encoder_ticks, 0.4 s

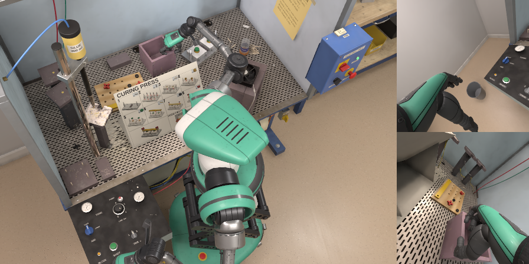R joints 112 135 -98 74 119 -73 -77, 122 -730 159, 11 -7 -99, 98 15 10, 21, tips 16 21 107, 17 72 108, 6 43 74, -10 40 66, -21 39 59. L joints 12 54 18 137 56 -99 29, 410 314 254, 0 0 -100, -100 0 0, 96, tips 15 12 123, 21 -106 124, 4 -106 125, -13 -107 122, -28 -104 102. Torso joints 244. Base. Camera 279 691 1758, -12 -50 -86, -99 17 4
3326,3588,936,2888,3397,1222,1171,21,16,21,107,17,72,108,6,43,74,-10,40,66,-21,39,59,2183,2668,2249,3605,2683,924,2373,96,15,12,123,21,-106,124,4,-106,125,-13,-107,122,-28,-104,102,244,0,0,2048

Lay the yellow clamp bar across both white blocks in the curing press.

3354,3529,908,2897,3417,1150,1059,21,16,22,107,16,72,107,6,43,74,-10,40,65,-21,39,59,2182,2667,2249,3605,2683,924,2373,96,15,12,123,21,-106,124,4,-106,125,-13,-107,122,-28,-104,102,244,0,0,2048
